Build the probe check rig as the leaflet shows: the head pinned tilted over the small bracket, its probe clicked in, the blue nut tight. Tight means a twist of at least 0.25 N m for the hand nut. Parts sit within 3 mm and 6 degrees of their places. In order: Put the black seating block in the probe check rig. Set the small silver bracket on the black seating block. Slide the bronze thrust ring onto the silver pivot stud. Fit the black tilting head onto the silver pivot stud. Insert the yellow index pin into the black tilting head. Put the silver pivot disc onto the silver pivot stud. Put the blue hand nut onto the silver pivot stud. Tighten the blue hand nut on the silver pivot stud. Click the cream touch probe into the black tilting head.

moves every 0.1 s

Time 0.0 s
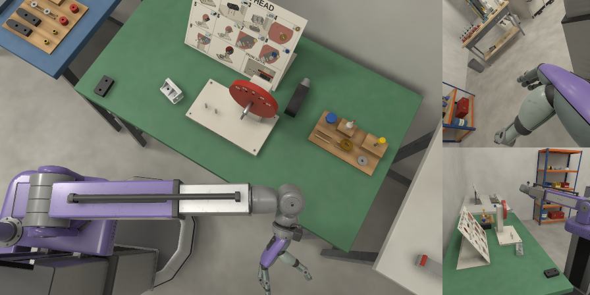C574 R540733227547536420413532463093t515490622i521603619m504605623r487605619l472601598e516711279

R499499501
hold
Ri501500500r500493502l500498501
Ri502500500m501500500r500464501l501481507
Rm502500500r501442485l504457503
Rm502500500r503441464l509441481
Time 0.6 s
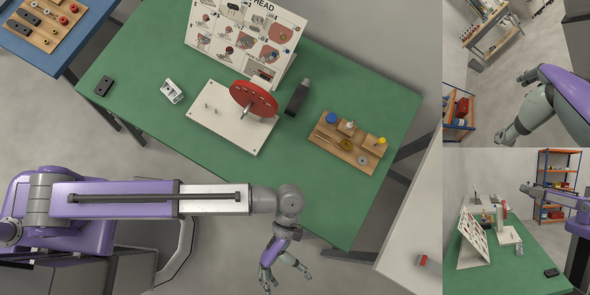C574 R540732227547537420413532463093t515490622i523603619m505605623r487568620l473580605e516711279

Ri501500500r504464463l509454467
Rr503486474l506477474
Rl503494488
Rr500499495
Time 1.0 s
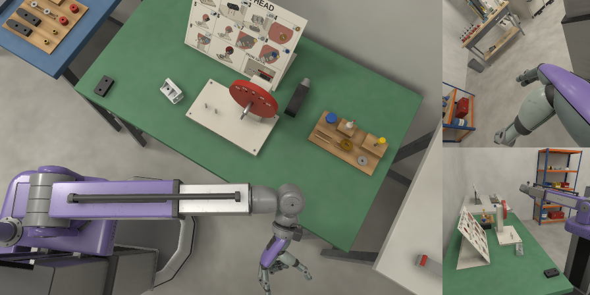C574 R540732227547537420413532463093t515490622i524603619m506605623r491532582l481534576e516711279

R502498507500497500500l501499497
R505496517500493501500r500499498
R509493531501488502500
R513490543501483503500l501500498
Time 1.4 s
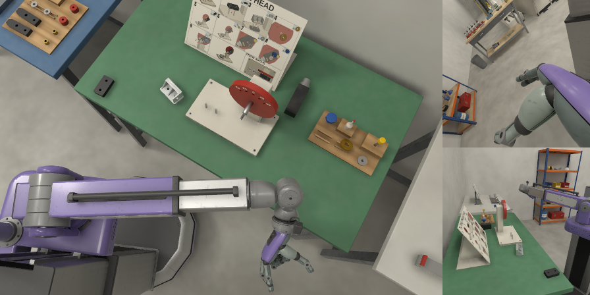C574 R543731232553537424415531456093t515490622i524603619m506605623r491531579l481532572e515710284

R514488551500480504500r500500499
R513488554500478504500
R511488555499478504500
R509488555499478503500
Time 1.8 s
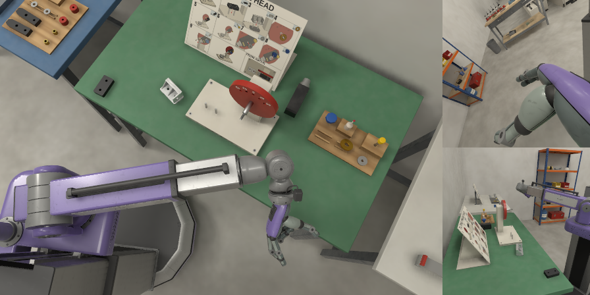C574 R549727252569541440428527435093t515490622i524603619m506605623r492531578l481532571e509706299

R507488557498478503500
R505488557498479503500
R503488557497479503500
R501488557496478503500
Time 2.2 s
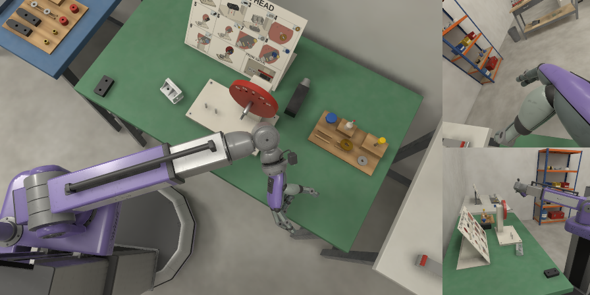C574 R552723275581543460448522417093t515490622i524603619m506605623r492531578l481532571e501703313

R498489557496478503500
R496489557495479502500
R494489557495479501500
R492489558494479501500
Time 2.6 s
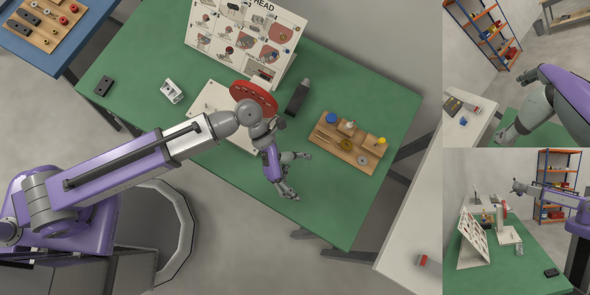C574 R552720295587544478469515406093t515490622i524603619m506605623r492531578l481532571e491701325

R490489557493479501500
R488489557493479500500
R486490556492479499500
R484490555492480499500
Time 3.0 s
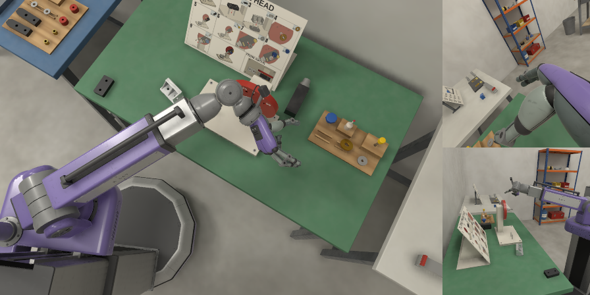C574 R548715320590544501499505400093t515490622i524603619m506605623r492531578l481532571e480700336

R482491555491480498500
R481491554491480498500
R479493553490480497500
R477493552490480496500
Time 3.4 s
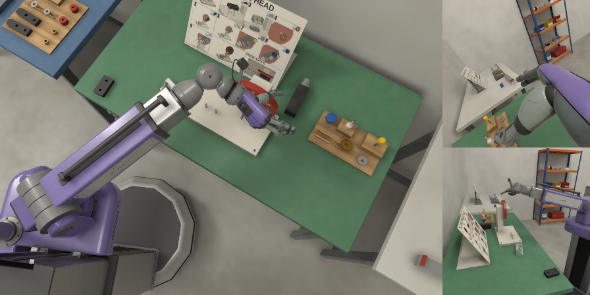C574 R542712339589544516521494402093t515490622i524603619m506605623r492531578l481532571e469700344

R475494552490481495500
R475495551490482494500
R474496549490482493500
R473497548489482492500
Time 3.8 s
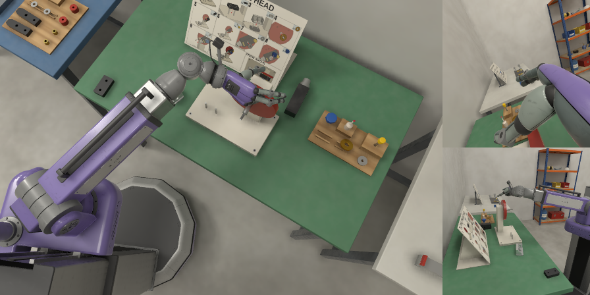C574 R532710362585541533545477414093t515490622i524603619m506605623r492531578l481532571e458703351

R472497547490482491500
R472499546490482491500
R471501544490483490500
R470502544491483490500
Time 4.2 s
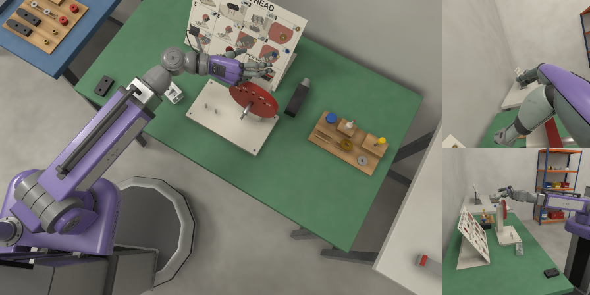C574 R522709380581537546559460430093t515490622i524603619m506605623r492531578l481532571e448708356

R470504544491483490500
R469505544492482490500
R468507543492482489500
R467509542493482490500
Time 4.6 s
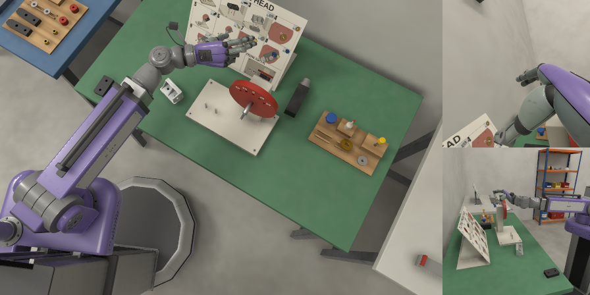C574 R510711398574533559566444450093t515490622i524603619m506605623r492531578l481532571e440715360

R466512542493481491500
R465514542493480492500
R463517542493480493500
R462518540494480494500
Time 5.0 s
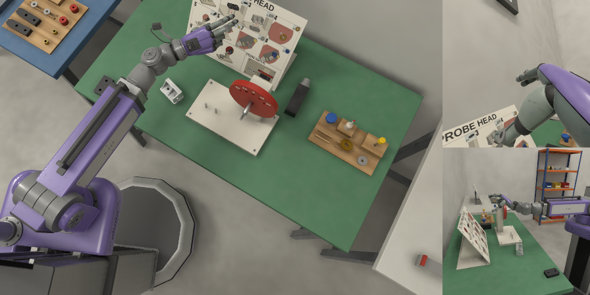C574 R496716415561532572568432472093t515490622i524603619m506605623r492531578l481532571e435721363

R461521539494479495500
R460523537493479496500
R459525535492480498500
R459526532492481499500
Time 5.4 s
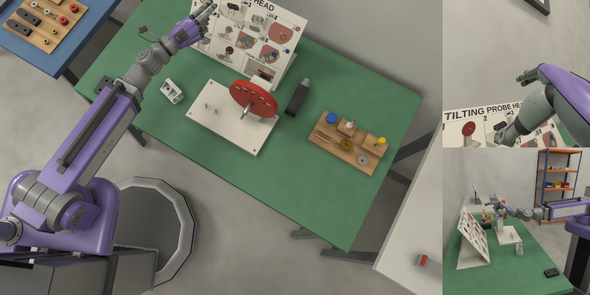C574 R480725430543536583568427496093t515490622i524603619m506605623r492531578l481532571e430727366

R458528531491480500500
R457529529491481501500
R457530526490482503500
R456531524489482503500
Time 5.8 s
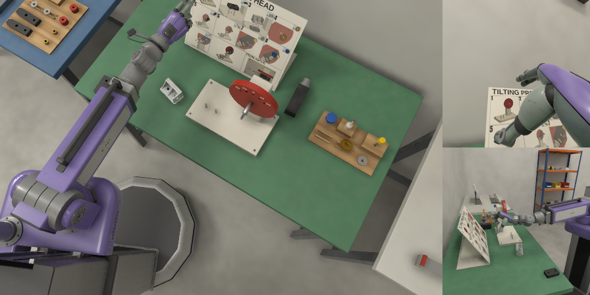C574 R463736442522547585567429522093t515490622i524603619m506605623r492531578l481532571e425732369

R456531521488483504500
R455532519488484504500
R453533517487484505500
R453533515485485505500
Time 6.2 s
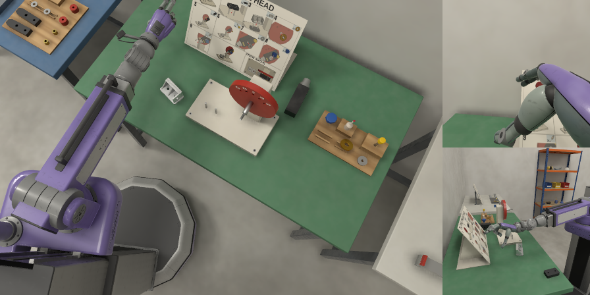C574 R447748450505559581563436543093t515490622i524603619m506605623r492531578l481532571e420735373

R456530511485487505500
R461526508486489504500
R472518505489493503500
R486509502
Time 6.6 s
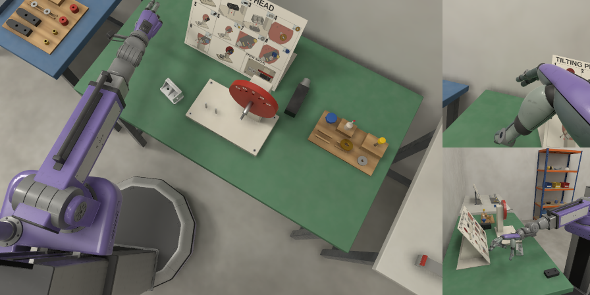C574 R430761454488573567558450565093t515490622i524603619m506605623r492531578l481532571e415736377

hold
hold
hold
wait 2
R501498499
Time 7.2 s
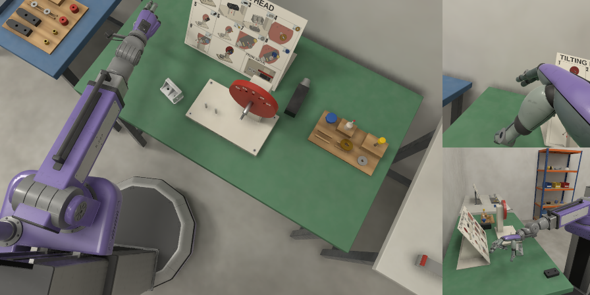C574 R429761454487574566557452566093t515490622i524603619m506605623r492531578l481532571e414736378

hold
hold
hold
R500499500 B499500500
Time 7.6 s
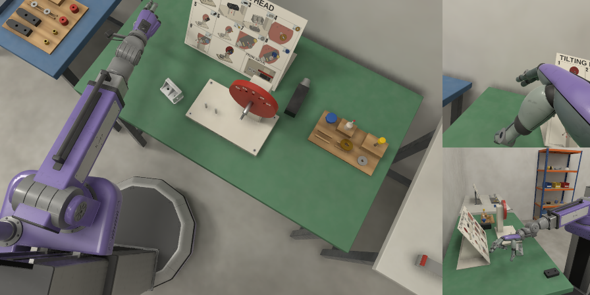C574 R429761454487574566557452566093t515490622i524603619m506605623r492531578l481532571e415735377

B491498500
B478494500
B463490500
B452488500
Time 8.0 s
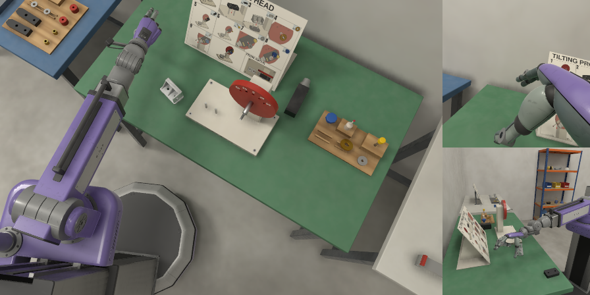C574 R430761443487574566557452566093t515490622i524603619m506605623r492531578l481532571e416735369

B444486500
B441485500
B442485500
B446487500
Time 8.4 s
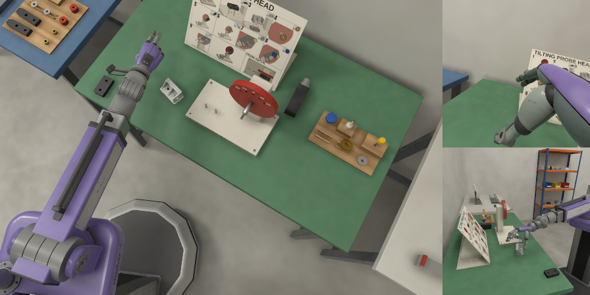C574 R433761419487574566557451566093t515490622i524603619m506605623r492531578l481532571e419735345

B456489500
B468492500
B484496500
hold
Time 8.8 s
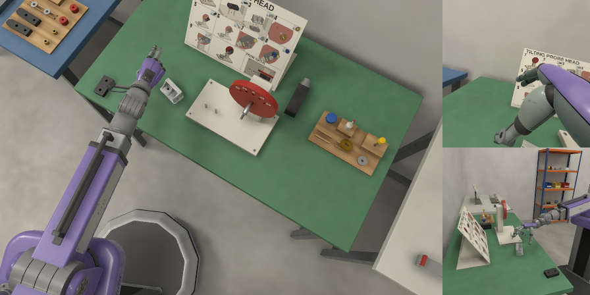C574 R435760407487574566557451566093t515490622i524603619m506605623r492531578l481532571e420735331

hold
hold
hold
R491502498497498500500
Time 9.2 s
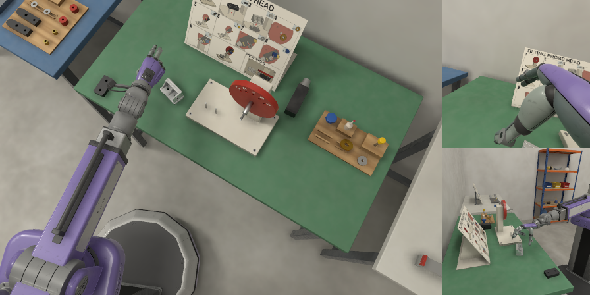C574 R434761407487574566557452566093t515490622i524603619m506605623r492531578l481532571e420735331

R479507498494496500500
R466512497489494500500
R458515496486493500500
R453516495483494500500
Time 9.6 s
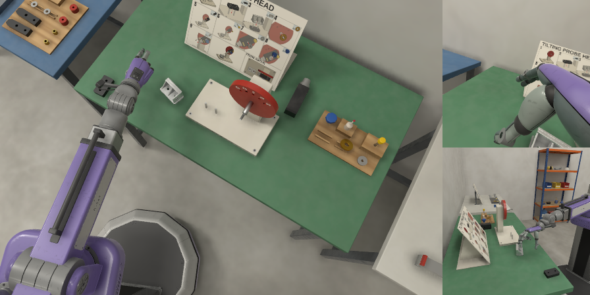C574 R423765407483582555553460575093t515490622i524603619m506605623r492531578l481532571e414734332

R452517494483495499500
R452517495482497499500
R453517496483498499500
R460515497485499499500
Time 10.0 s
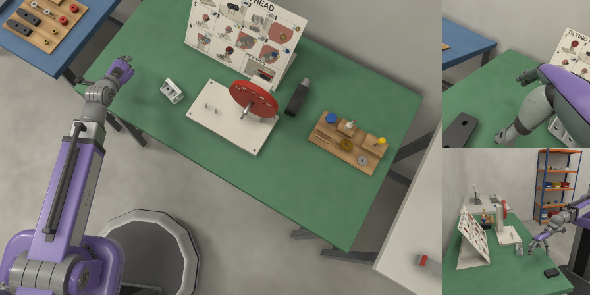C574 R403774404482593533549480585093t515490622i524603619m506605623r492531578l481532571e401731337

R471512497489500499500
R484507498493500500500
hold
hold
